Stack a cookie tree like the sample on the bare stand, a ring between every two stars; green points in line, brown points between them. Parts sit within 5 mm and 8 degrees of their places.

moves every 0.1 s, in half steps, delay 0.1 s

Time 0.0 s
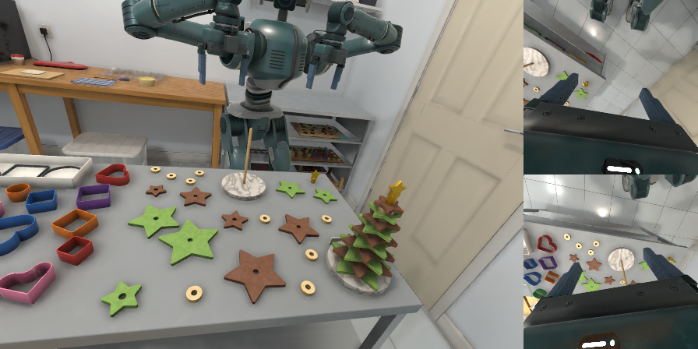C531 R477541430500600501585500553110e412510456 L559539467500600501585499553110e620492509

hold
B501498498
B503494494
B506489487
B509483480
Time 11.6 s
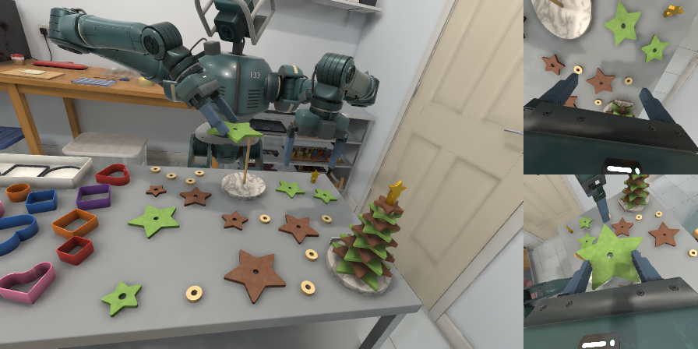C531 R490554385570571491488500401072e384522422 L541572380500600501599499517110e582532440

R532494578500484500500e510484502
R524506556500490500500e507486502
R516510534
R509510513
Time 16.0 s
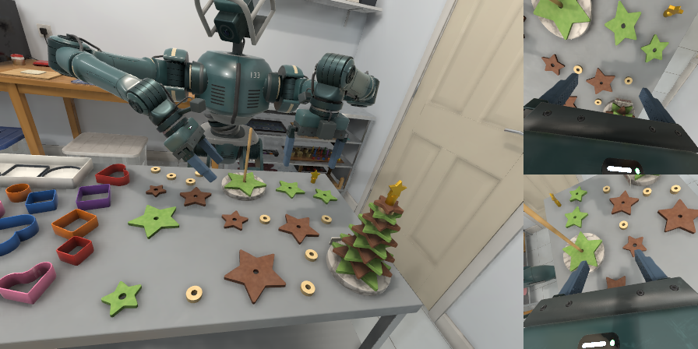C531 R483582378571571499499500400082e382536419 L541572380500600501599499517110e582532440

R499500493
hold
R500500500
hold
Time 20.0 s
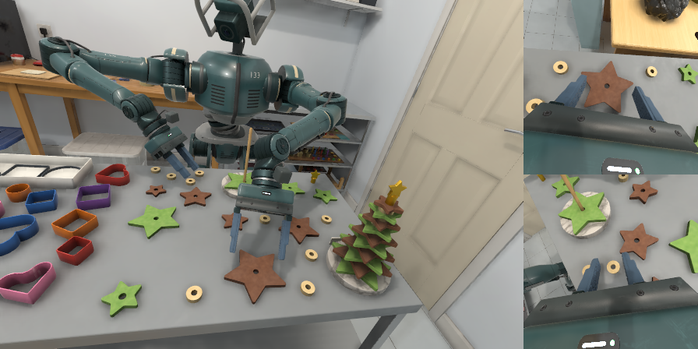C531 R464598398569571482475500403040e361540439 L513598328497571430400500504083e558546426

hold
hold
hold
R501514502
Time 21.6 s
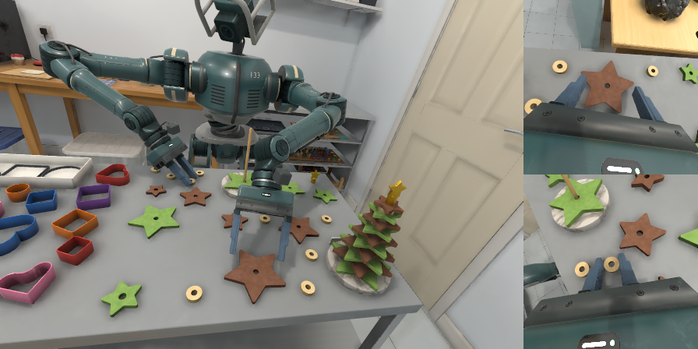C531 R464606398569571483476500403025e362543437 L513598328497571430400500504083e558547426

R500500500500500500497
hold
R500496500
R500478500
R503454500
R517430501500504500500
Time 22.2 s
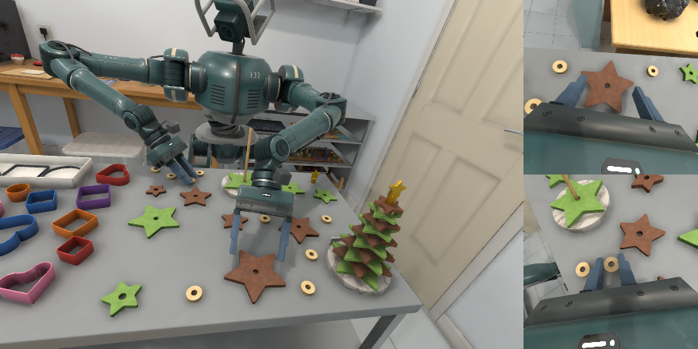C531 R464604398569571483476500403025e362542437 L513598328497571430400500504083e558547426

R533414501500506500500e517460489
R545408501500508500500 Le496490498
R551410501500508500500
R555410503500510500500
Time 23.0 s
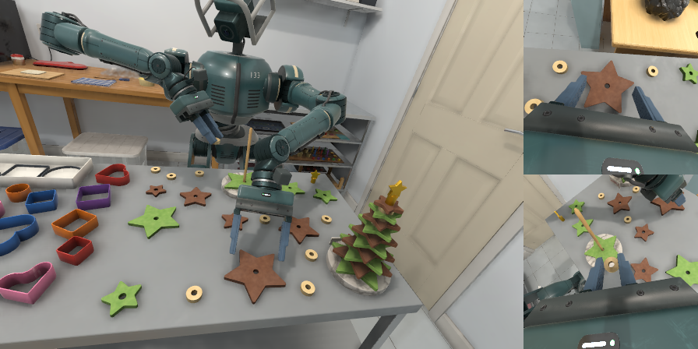C531 R481569399566571475465500406025e373523430 L513598328497571430400500504083e558545426

R565424502500508500500
R565448502500508500500
R562472502
R547496502
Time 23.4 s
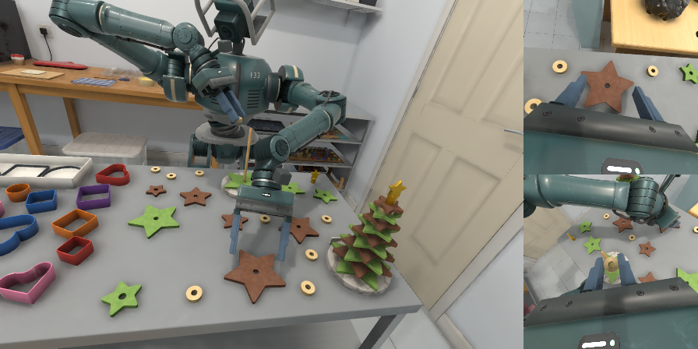C531 R494554399564571471459500409025e386511427 L513598328497571430400500504083e558545426

R528506502499502498500
R511510501
R506508500
R503508500
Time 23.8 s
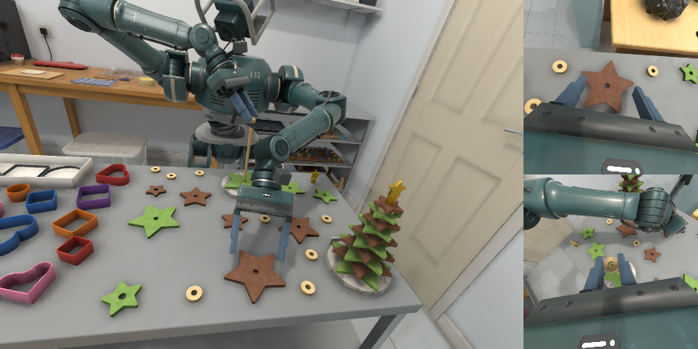C531 R501554399564571470457500410025e393508425 L513598328497571430400500504083e558545426

hold
hold
hold
R502506499 L504514502500498500500
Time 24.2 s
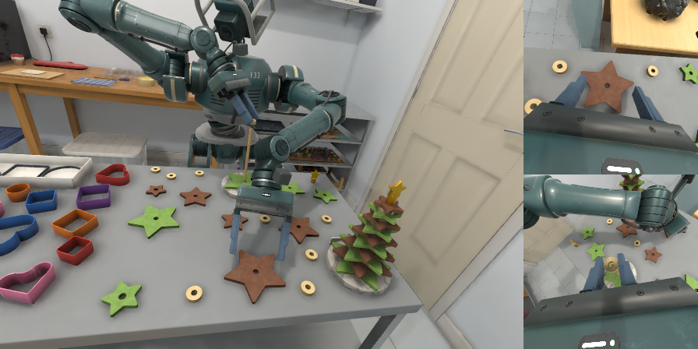C531 R502555400564571470457500410025e393508424 L513598328497571430400500504083e558545426

R504512499 L507528502
R504516499 L506534500
R503518500e506498498 L503528500
R500520500e503498497 L500520500
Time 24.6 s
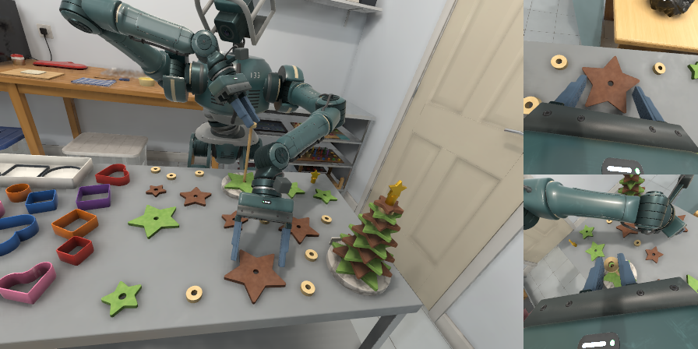C531 R502557399564571470457500410025e394508424 L514603328498571430400500503083e558548426

R500526500e503504495 L500514500499500498497
R500544500e505512490
R500562500e508516485 L500504500500500500497
R500580500e513526478
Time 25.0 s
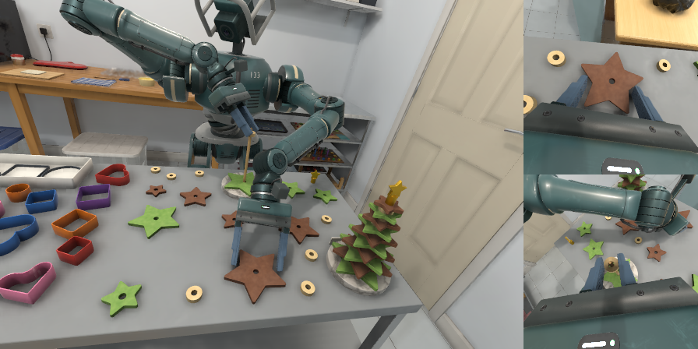C531 R502565399564571470457500410025e395509423 L514606328498571429400501503077e558549426

R500594500e514538470 L500500500500500500497
R500600500e513552466
R500598500e511562464 L500500500500500500497
R500592500 L500500500
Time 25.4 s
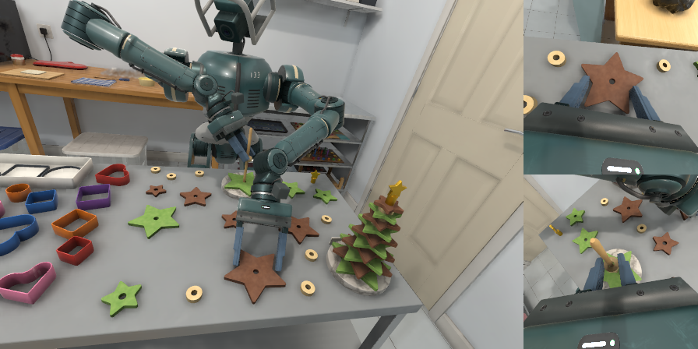C531 R502584399564571470457500410025e397517417 L514606328498571429400500503071e558549426

R500582500 L500500500500500500497
R500556500500500500500
R499532498500500500510 L500500500500500500497
R499512498
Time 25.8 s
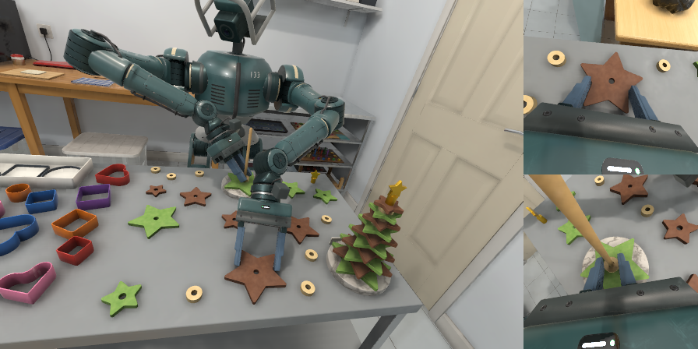C531 R503599399564571470458500409025e399531411 L514606328498571429400500503068e558549426

R500504500 L500500500500500500497
hold
hold
hold
R482486507e486478512 L500474503
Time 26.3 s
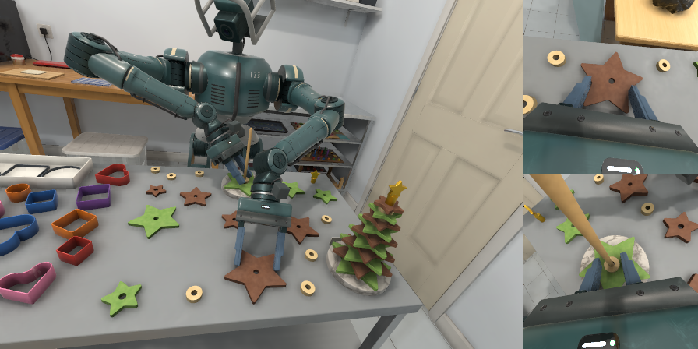C531 R502600399564570470458500409035e398532411 L514606328498571429400500503068e558549426

R462468514501498502505 L499446508
R435454516498490501500 L498422531500502500500
R415458515498480501500e410454567 L493418553500506500500
R413468509500478500500e409470572 L492426562500508500500
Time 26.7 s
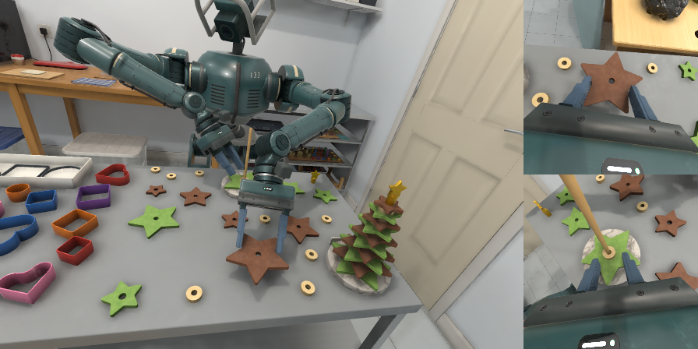C531 R493593402565571473462499408040e391526416 L514594333497571429400500504068e561544427

R419480503500478500500e415498567 L494438561500508500500
R423488500500478500500e416538561 L495448559500508500500
R416494498500478500500e411572565 L494444563500510500500
R408498497500476500500 L492440570500510500500
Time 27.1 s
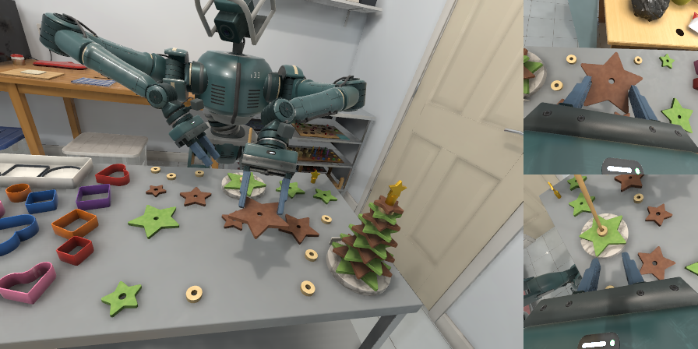C531 R476589403569571484477500403040e372525430 L512581345493570429401500510068e571534432

R400506496500472500500 L490434577501510502500
R400512496498470501500 L491432582503510500500
R414524497498476501500 L492432586502512499500
R438534498500482500500 L490436590500512500500
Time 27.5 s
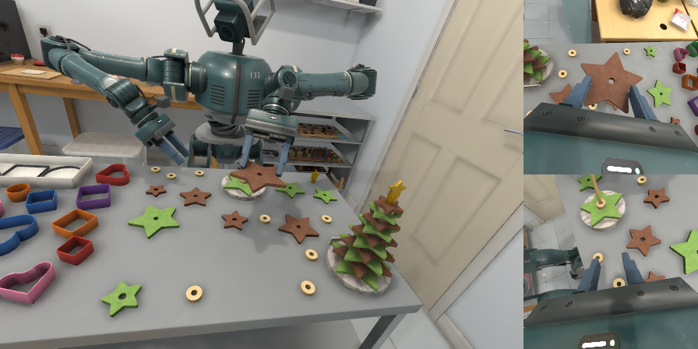C531 R455591403571570497496500400040e357540446 L510567362488571430402500518068e579527439

R466534497 L490442593500510500500e529462541
R487528498 L490448596502510499500e527462540
R497520500 L488458600502512499500e527470540
R500512500 L488474603501512502500e527480538
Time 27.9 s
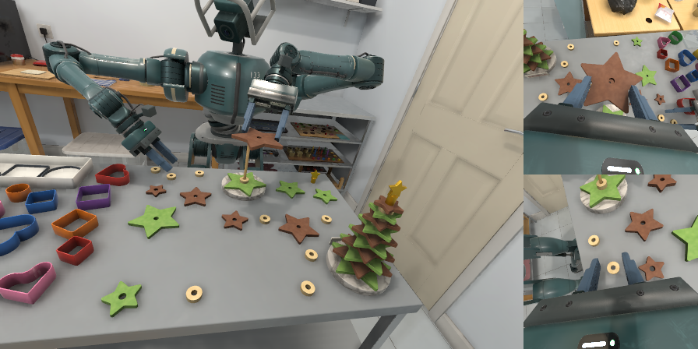C531 R449597402571570501502500400040e354544450 L508555381482570431403501525068e586519448

L488488600501510502500e523486533
L489496588502508499500e515486527
L491504563
L493510538
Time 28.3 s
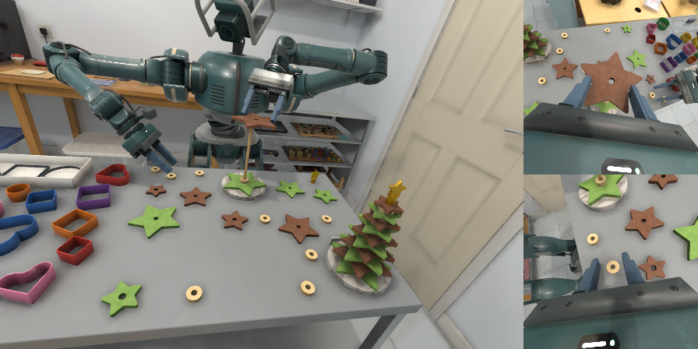C531 R449598402571570501501500400040e354545450 L506553400478570433405501532068e590516455

L494512518
L497510505
L499508498
L499506498
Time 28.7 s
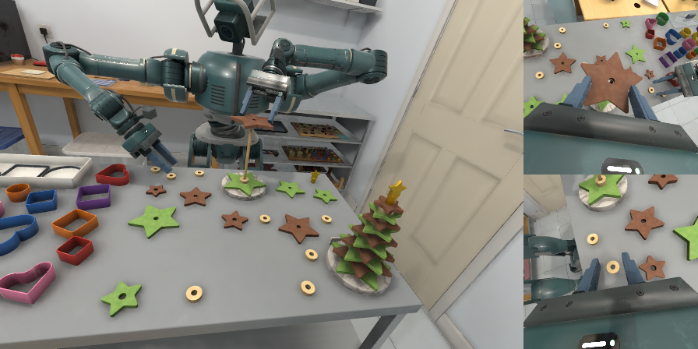C531 R449598402571570501501500400040e354545450 L505555404478571433405501532068e590515455

hold
hold
hold
R501514502 L495504494
R503528503 L491510489
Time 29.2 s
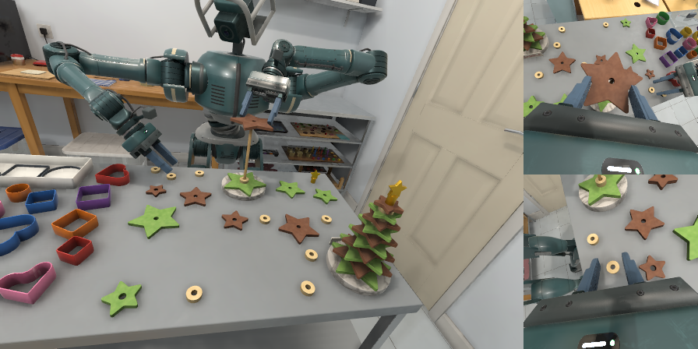C531 R449598402571570501501500400040e354545450 L504555404478571433405500532068e590516455

R501534502 L492516491
R500530500 L496516495
R500522500 L498520501
R500512500500500503497 L498526501
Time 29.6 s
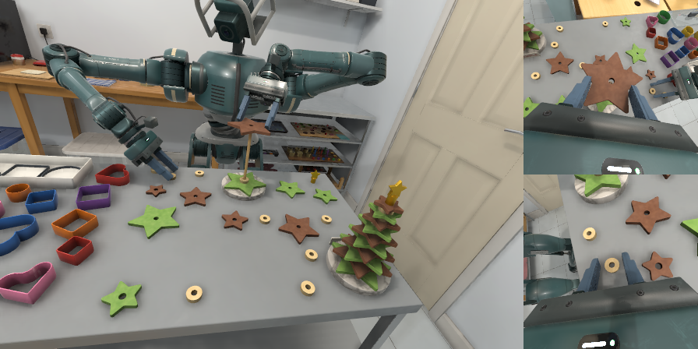C531 R449604403571570501502500400040e355546448 L503558402478571433405501532068e589516453

R500506500 L500542500
R500502500500500500497 L500558500
L500576500e502532480
R500500500500500500497 L500586500e502540477
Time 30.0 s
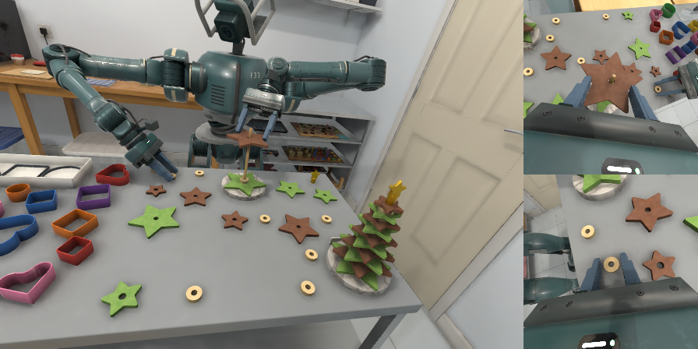C531 R449606403571571501502500400034e355546448 L503568402478571433405500532068e589521450

L500592500e499550474
R500500500500500500497 L500592500e498554476
L500586500e497550479
R500500500500500500497 L500578500500500503500e497548484
